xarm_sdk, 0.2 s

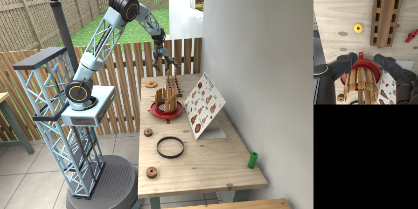R 478 518 242, 9 1 -100, 98 18 9, 32, tips 0 -29 176, 30 122 159, 0 27 178, -30 124 157. Base. Camera 641 -891 829, -14 83 -54, 99 12 -6
arm.set_servo_cartesian([478.2, 517.8, 241.9, 175.1, 0.3, 100.1])
arm.set_gripper_position(180)
arm.move_thumb(0.0, -28.7, 175.9)
arm.move_index(30.3, 122.0, 159.4)
arm.move_middle(0.0, 26.9, 178.5)
arm.move_ring(-30.3, 124.4, 156.8)
base.move(0.0, 0.0, 0.0)

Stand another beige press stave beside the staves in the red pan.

arm.set_servo_cartesian([484.8, 580.7, 227.4, 174.9, 0.1, 100.2])
arm.move_thumb(0.0, -28.2, 175.8)
arm.move_index(30.3, 125.7, 155.8)
arm.move_ring(-30.3, 123.8, 157.6)
